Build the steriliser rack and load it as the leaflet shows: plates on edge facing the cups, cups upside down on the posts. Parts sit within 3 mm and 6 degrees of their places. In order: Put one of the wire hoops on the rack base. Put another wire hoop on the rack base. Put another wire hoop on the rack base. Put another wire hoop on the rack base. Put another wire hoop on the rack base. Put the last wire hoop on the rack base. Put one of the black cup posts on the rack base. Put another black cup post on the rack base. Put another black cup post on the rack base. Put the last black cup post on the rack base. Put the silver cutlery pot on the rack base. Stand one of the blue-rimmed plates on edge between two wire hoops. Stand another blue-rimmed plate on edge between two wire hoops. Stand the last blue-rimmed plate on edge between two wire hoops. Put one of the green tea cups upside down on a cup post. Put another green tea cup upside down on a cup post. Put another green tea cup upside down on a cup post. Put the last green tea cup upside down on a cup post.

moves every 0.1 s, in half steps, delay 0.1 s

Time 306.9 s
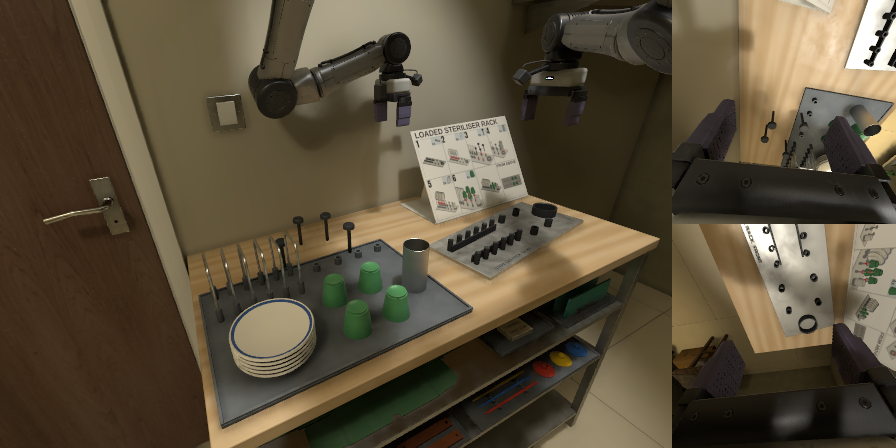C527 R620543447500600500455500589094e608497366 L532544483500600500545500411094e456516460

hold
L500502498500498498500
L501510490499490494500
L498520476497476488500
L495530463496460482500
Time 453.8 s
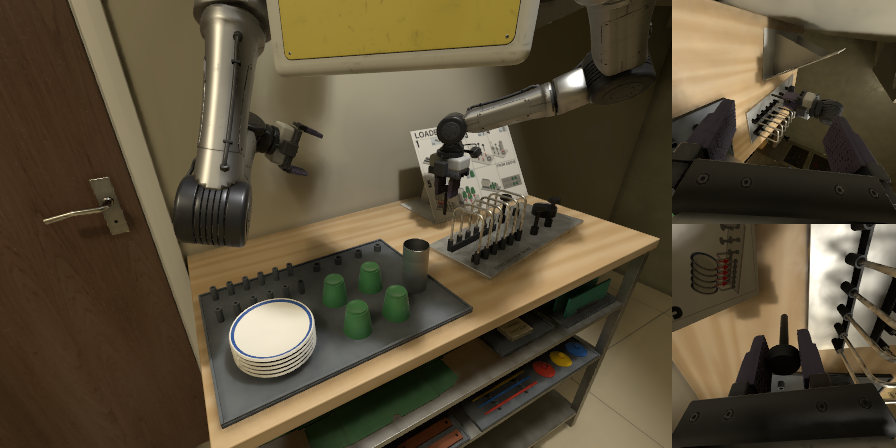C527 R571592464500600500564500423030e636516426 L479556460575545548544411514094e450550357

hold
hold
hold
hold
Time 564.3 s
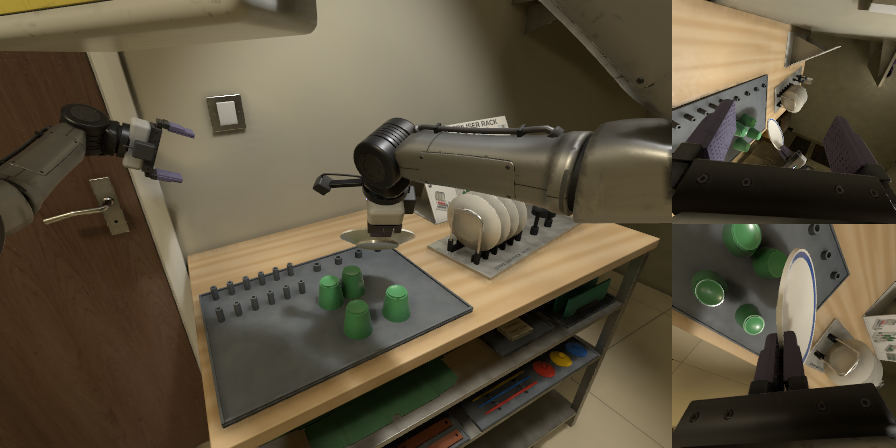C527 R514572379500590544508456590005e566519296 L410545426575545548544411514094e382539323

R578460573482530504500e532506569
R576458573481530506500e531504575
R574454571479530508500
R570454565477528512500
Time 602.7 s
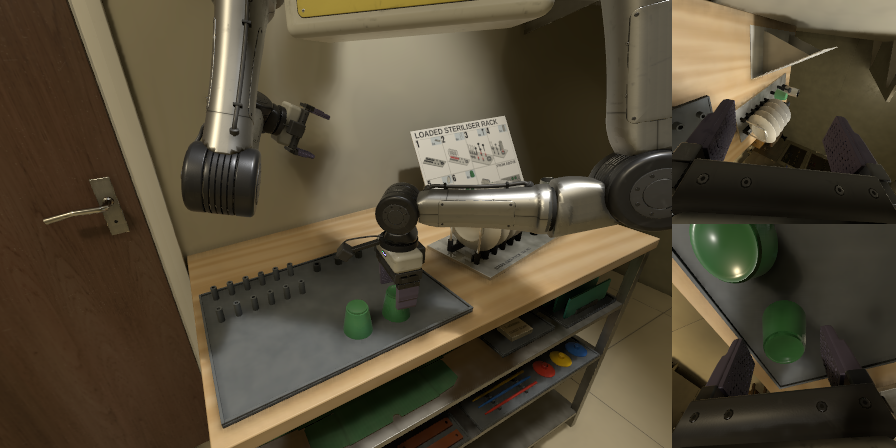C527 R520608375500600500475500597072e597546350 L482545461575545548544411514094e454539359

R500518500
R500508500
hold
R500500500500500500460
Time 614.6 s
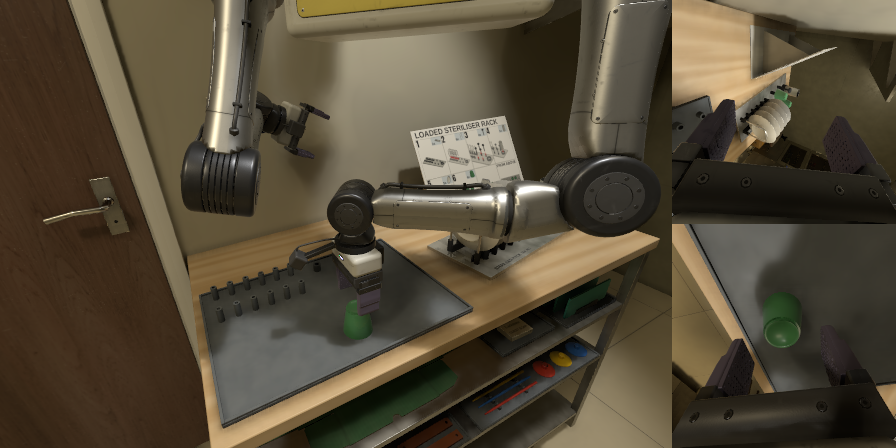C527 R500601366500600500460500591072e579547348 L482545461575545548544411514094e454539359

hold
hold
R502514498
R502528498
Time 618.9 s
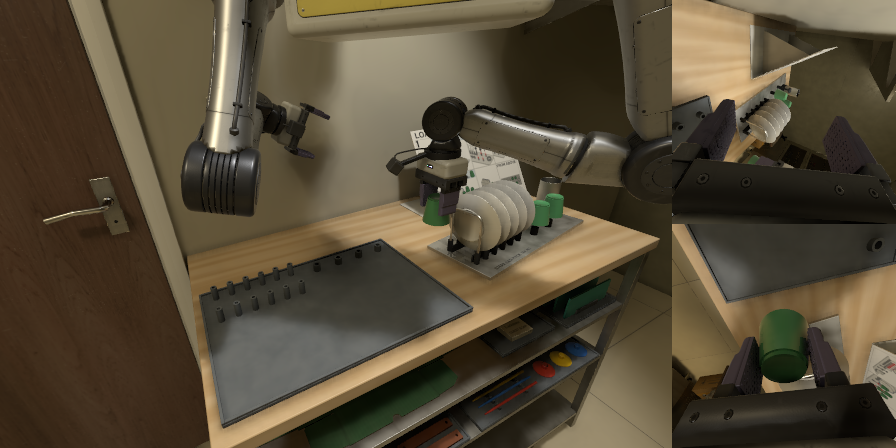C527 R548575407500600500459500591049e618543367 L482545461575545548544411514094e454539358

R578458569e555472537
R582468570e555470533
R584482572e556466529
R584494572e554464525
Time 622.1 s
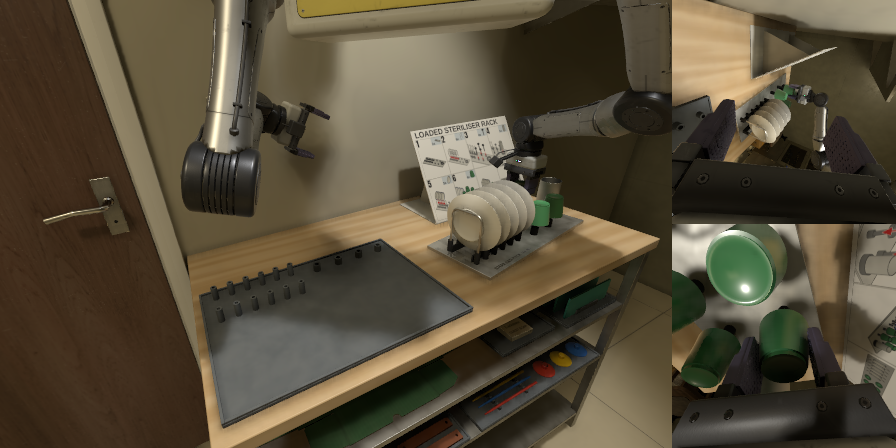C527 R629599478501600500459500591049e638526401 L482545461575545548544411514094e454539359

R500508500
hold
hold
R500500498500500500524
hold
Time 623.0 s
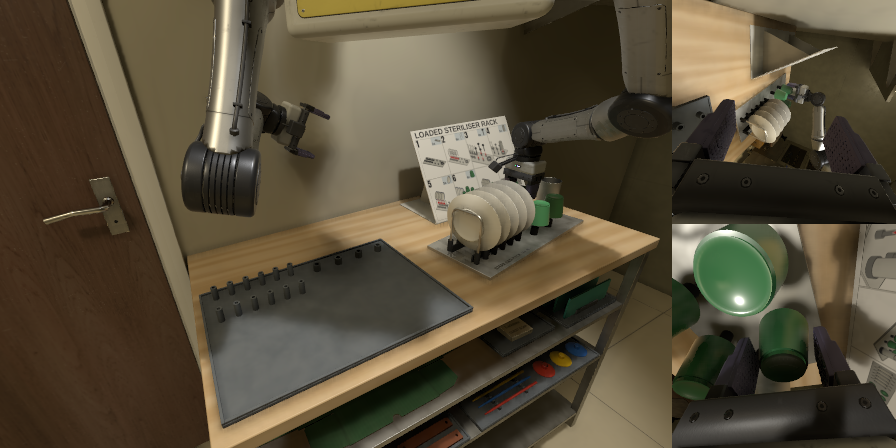C527 R629602478501600500459500591064e637527402 L482545461575545548544411514094e454539359

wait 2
R500500500500500500460
R500500500500500500460
R500500500500500500460
hold
R500500500500500500460
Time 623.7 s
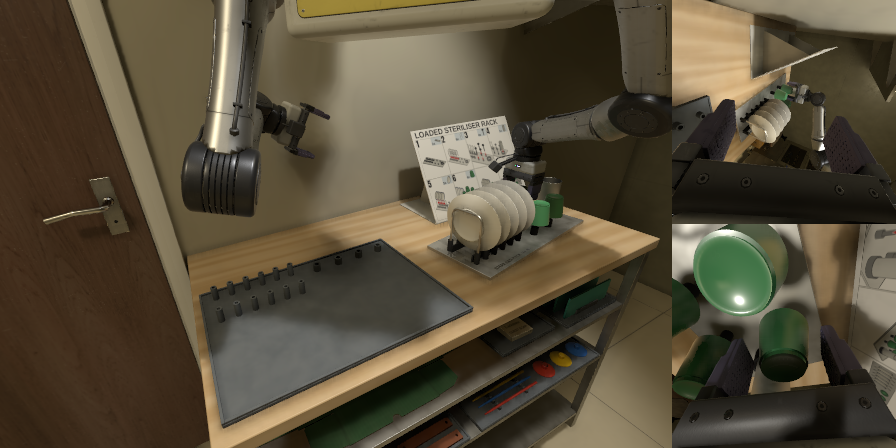C527 R629602478501600500459500591068e637527402 L482545461575545548544411514094e454539359

R500500500500500500460
R500500500500500500460
R500500500500500500490
R500500502500500500490
R500500502500500500490
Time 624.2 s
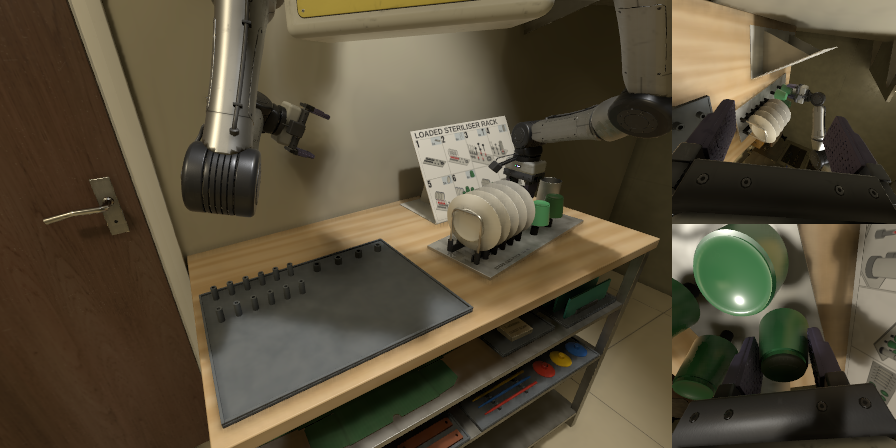C527 R629602478501600500459500591049e637527402 L482545461575545548544411514094e454539359

R500500500
hold
hold
hold
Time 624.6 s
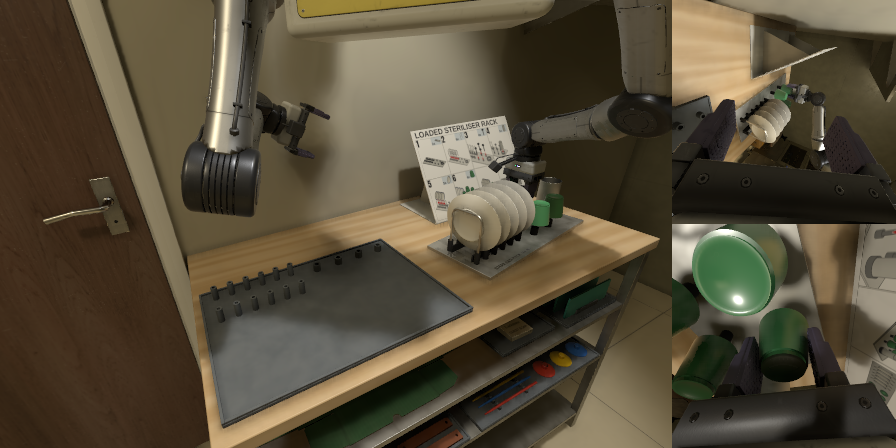C527 R629602478501600500459500591049e637527402 L482545461575545548544411514094e454539359

hold
R500496500
R502494500
R502496502
R502504502
hold
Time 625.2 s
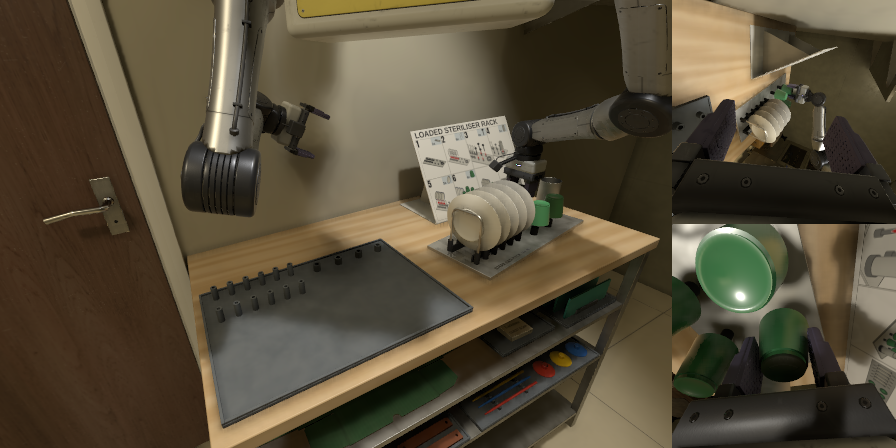C527 R629601478501600500459500591049e637526402 L482545461575545548544411514094e454539359

hold
hold
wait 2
R500500500500500500524
hold
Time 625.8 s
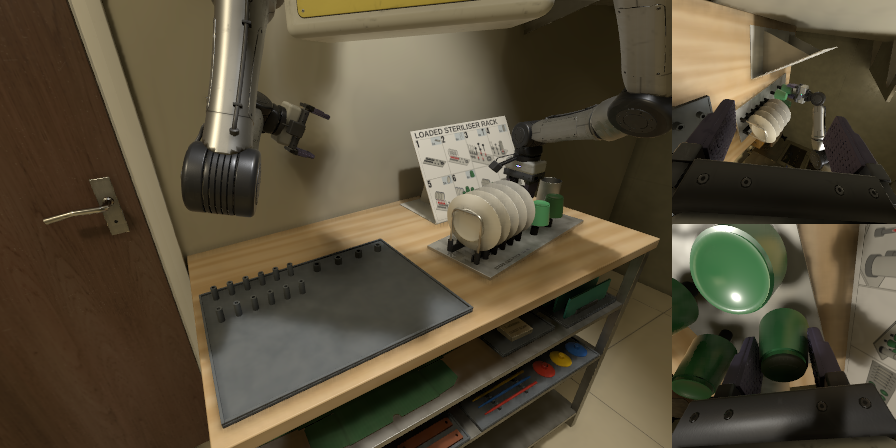C527 R629602478501600500459500591049e637527402 L482545461575545548544411514094e454539359

hold
hold
hold
hold
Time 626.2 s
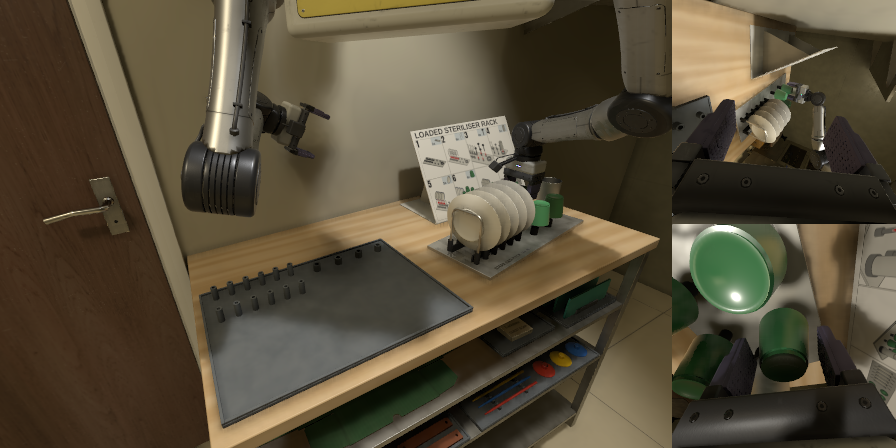C527 R629602478501600500459500591071e637527402 L482545461575545548544411514094e454539359

hold
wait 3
R500474500
R502446498
R509416489
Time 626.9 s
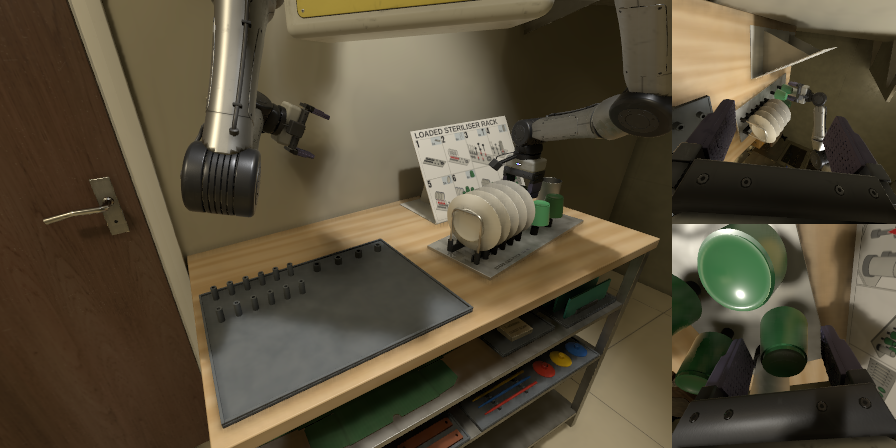C527 R629599478501600500459500591073e637526402 L482545461575545548544411514094e454539359

R514402473e554464463
R522400454e563456449
R530404440
R532406435
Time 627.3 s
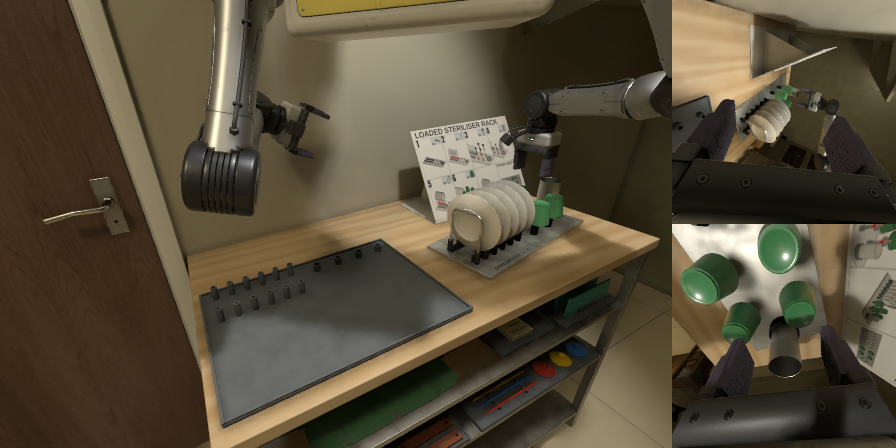C527 R633580472502600501459500591073e648520394 L482545461575545548544411514094e454538358

R532408437
R527424446
R522444460
R512470477
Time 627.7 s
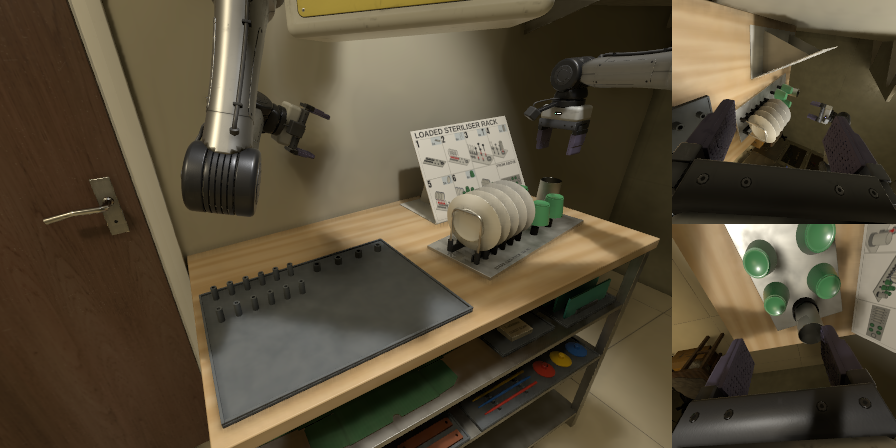C527 R639563460502600501459500591073e659510382 L482545461575545548544411514094e454538359

R505488492
hold
hold
hold
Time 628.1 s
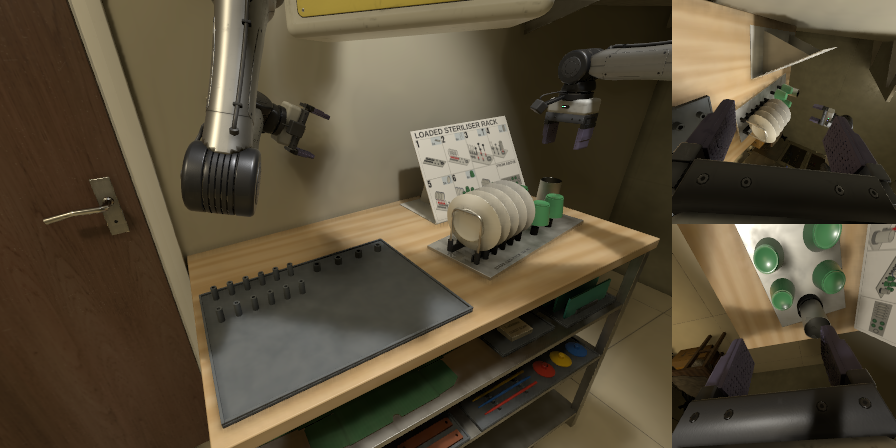C527 R640560458501600500459500591073e661507379 L482545461575545548544411514094e454538358

hold
hold
hold
hold
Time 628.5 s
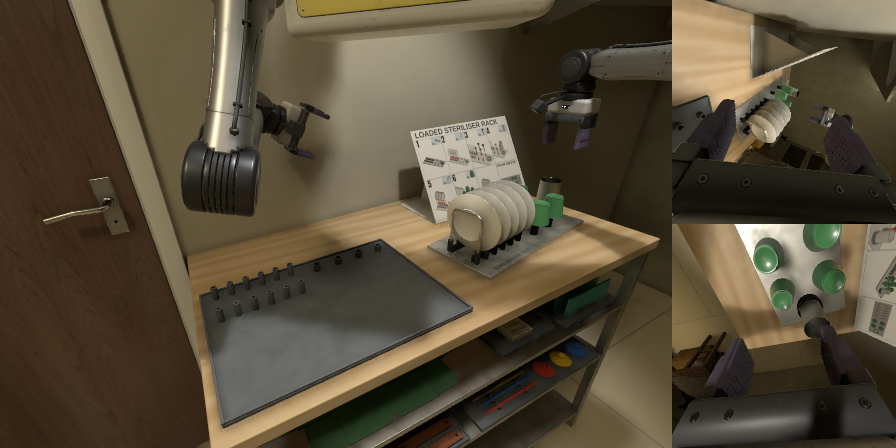C527 R640560458501600500459500591073e661507379 L482545461575545548544411514094e454538358

hold
hold
hold
hold
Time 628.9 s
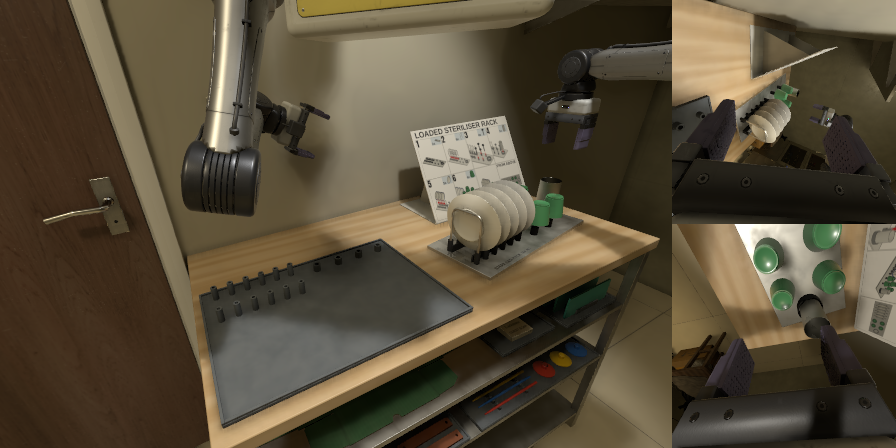C527 R640560458501600500459500591073e661507379 L482545461575545548544411514094e454538358

done
